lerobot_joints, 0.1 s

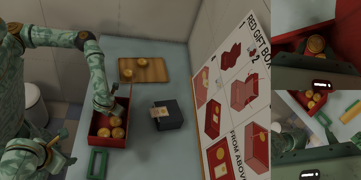R joints 80 58 -25 123 -124 126 -44, 476 -239 199, 25 44 -86, 87 -50 0, 61. L joints 114 4 -105 77 -142 119 93, 607 69 29, 24 42 -87, 88 -48 1, 56. Torso joints 167. Base. Camera 660 -527 919, 2 63 -77, 99 9 9
{"right_j1.pos": 79.6, "right_j2.pos": 58.3, "right_j3.pos": -25.3, "right_j4.pos": 122.9, "right_j5.pos": -124.1, "right_j6.pos": 126.3, "right_j7.pos": -44.4, "right_grip.pos": 55, "left_j1.pos": 114.0, "left_j2.pos": 4.4, "left_j3.pos": -105.5, "left_j4.pos": 77.4, "left_j5.pos": -142.0, "left_j6.pos": 119.5, "left_j7.pos": 93.3, "left_grip.pos": 51, "t1.pos": 166.6, "forward.pos": 0.0, "left.pos": 0.0, "turn_left.pos": 0.0}

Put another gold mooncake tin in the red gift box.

{"right_j1.pos": 79.5, "right_j2.pos": 58.3, "right_j3.pos": -25.3, "right_j4.pos": 122.9, "right_j5.pos": -124.1, "right_j6.pos": 126.3, "right_j7.pos": -44.4, "right_grip.pos": 55, "left_j1.pos": 113.8, "left_j2.pos": 4.3, "left_j3.pos": -105.5, "left_j4.pos": 77.2, "left_j5.pos": -142.0, "left_j6.pos": 119.3, "left_j7.pos": 93.3, "left_grip.pos": 42, "t1.pos": 166.6, "forward.pos": 0.0, "left.pos": 0.0, "turn_left.pos": 0.0}
